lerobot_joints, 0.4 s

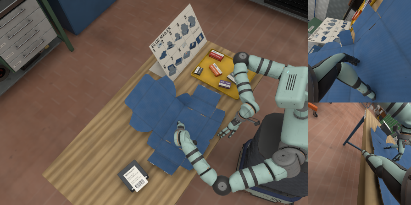R joints 107 36 -81 130 85 -90 103, 373 54 2, -8 -10 -99, 70 71 -12, 24, tips 47 87 62, 23 120 82, 3 128 85. L joints 78 55 -45 81 113 -75 -21, 656 165 12, 18 2 -98, -28 96 -3, 81, tips 12 11 103, 18 -89 104, 3 -89 106. Torso joints 106. Base. Camera 462 708 1423, 25 -42 -87, -93 -34 -10
{"right_j1.pos": 106.9, "right_j2.pos": 35.8, "right_j3.pos": -80.7, "right_j4.pos": 129.9, "right_j5.pos": 84.6, "right_j6.pos": -89.9, "right_j7.pos": 103.3, "right_grip.pos": 30, "right_thumb_x.pos": 47.0, "right_thumb_y.pos": 87.1, "right_thumb_z.pos": 62.4, "right_index_x.pos": 22.7, "right_index_y.pos": 120.2, "right_index_z.pos": 81.6, "right_middle_x.pos": 3.2, "right_middle_y.pos": 128.2, "right_middle_z.pos": 85.5, "left_j1.pos": 77.7, "left_j2.pos": 55.4, "left_j3.pos": -44.6, "left_j4.pos": 81.5, "left_j5.pos": 112.5, "left_j6.pos": -74.5, "left_j7.pos": -20.9, "left_grip.pos": 100, "left_thumb_x.pos": 11.8, "left_thumb_y.pos": 11.1, "left_thumb_z.pos": 103.0, "left_index_x.pos": 18.4, "left_index_y.pos": -89.0, "left_index_z.pos": 104.3, "left_middle_x.pos": 3.3, "left_middle_y.pos": -89.4, "left_middle_z.pos": 105.6, "t1.pos": 105.6, "forward.pos": 0.0, "left.pos": 0.0, "turn_left.pos": 0.0}

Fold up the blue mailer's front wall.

{"right_j1.pos": 106.5, "right_j2.pos": 37.7, "right_j3.pos": -78.2, "right_j4.pos": 123.8, "right_j5.pos": 86.4, "right_j6.pos": -86.3, "right_j7.pos": 93.8, "right_grip.pos": 31, "right_thumb_x.pos": 47.2, "right_thumb_y.pos": 87.0, "right_thumb_z.pos": 62.4, "right_index_x.pos": 22.6, "right_index_y.pos": 120.4, "right_index_z.pos": 81.8, "right_middle_x.pos": 3.2, "right_middle_y.pos": 129.4, "right_middle_z.pos": 85.3, "left_j1.pos": 77.5, "left_j2.pos": 54.4, "left_j3.pos": -45.6, "left_j4.pos": 80.2, "left_j5.pos": 112.0, "left_j6.pos": -74.9, "left_j7.pos": -21.3, "left_grip.pos": 100, "left_thumb_x.pos": 17.8, "left_thumb_y.pos": 6.0, "left_thumb_z.pos": 105.0, "left_index_x.pos": 18.0, "left_index_y.pos": -89.1, "left_index_z.pos": 104.3, "left_middle_x.pos": 5.8, "left_middle_y.pos": -91.9, "left_middle_z.pos": 107.0, "t1.pos": 104.3, "forward.pos": 0.0, "left.pos": 0.0, "turn_left.pos": 0.0}
